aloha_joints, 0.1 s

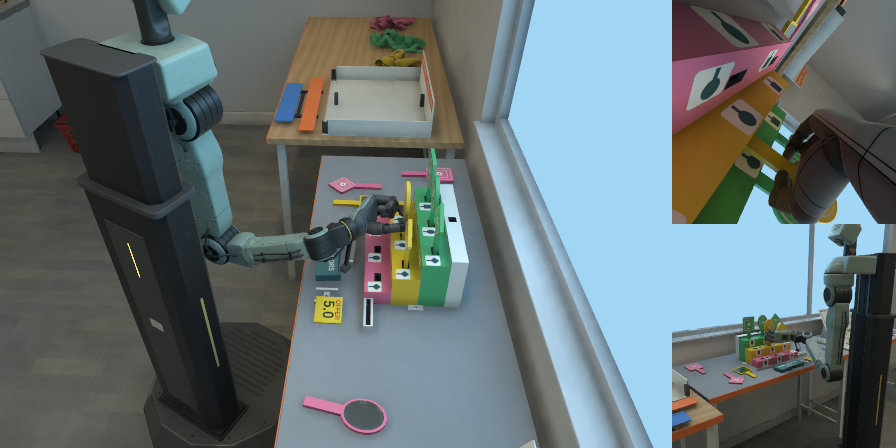R joints 84 -4 120 80 -63 -154, 337 -468 166, 50 -86 6, 86 50 1, 8, tips 23 37 128, 25 73 131, 8 54 76, -14 52 67. Torso joints 508. Base. Camera -670 -868 994, 66 41 -63, 52 -85 -1
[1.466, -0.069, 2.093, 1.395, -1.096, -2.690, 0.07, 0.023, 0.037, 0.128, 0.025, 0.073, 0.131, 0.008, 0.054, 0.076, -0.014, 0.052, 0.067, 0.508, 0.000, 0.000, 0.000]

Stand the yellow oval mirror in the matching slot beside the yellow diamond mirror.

[1.473, -0.058, 2.093, 1.356, -1.129, -2.624, 0.00, 0.023, 0.046, 0.124, 0.026, 0.062, 0.125, 0.008, 0.053, 0.076, -0.014, 0.052, 0.067, 0.508, 0.000, 0.000, 0.000]
